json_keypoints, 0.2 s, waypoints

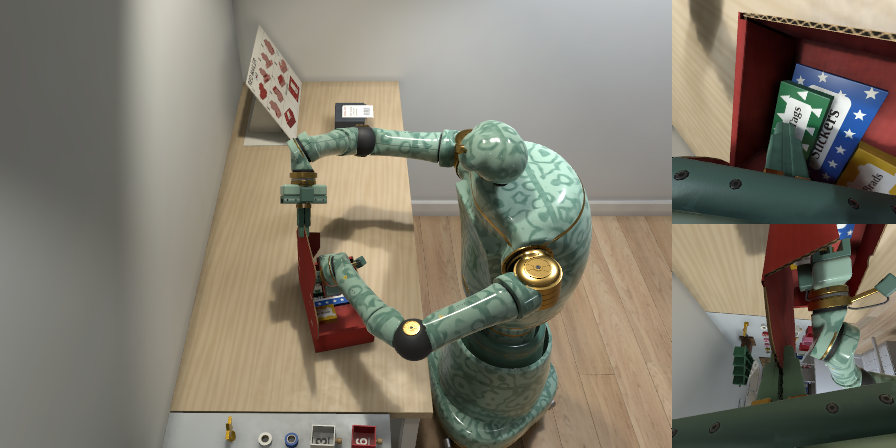R 611 -30 279, 11 67 -73, -98 -6 -21, 2. L 564 -57 47, 12 -54 -83, -5 83 -55, 0. Base. Camera 682 1051 1389, -10 -70 -71, -99 16 -2
{"right": {"points": [597.5, -110.7, 366.3, 621.9, -29.1, 281.0, 600.3, -30.4, 276.4]}, "left": {"points": [549.3, 7.7, 146.4, 563.6, -48.9, 41.1, 564.5, -65.6, 52.1]}, "base": [0.0, 0.0, 0.000]}

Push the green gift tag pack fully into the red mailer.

{"right": {"points": [597.7, -110.5, 366.5, 621.0, -29.1, 280.9, 601.5, -30.3, 276.7]}, "left": {"points": [547.9, 19.5, 144.1, 561.9, -36.6, 38.5, 562.8, -53.4, 49.4]}}
